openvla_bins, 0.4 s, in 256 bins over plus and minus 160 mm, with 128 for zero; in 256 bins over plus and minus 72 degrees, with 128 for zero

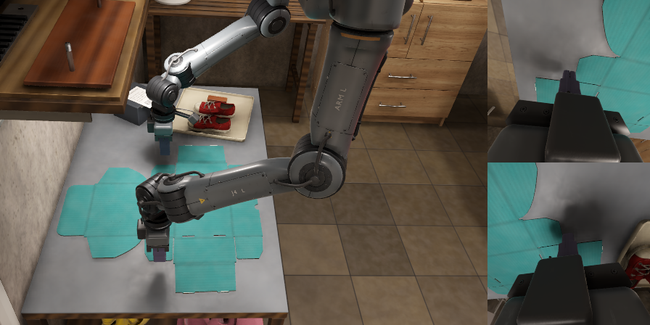R -235 -36 1412, -8 75 66, -9 -66 74, 0. L -200 221 1124, -8 75 65, -9 -66 75, 0. Base. Camera 964, 8 -75 -66

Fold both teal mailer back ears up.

128 137 137 128 128 128 0 126 137 137 129 129 128 14 128 128 128
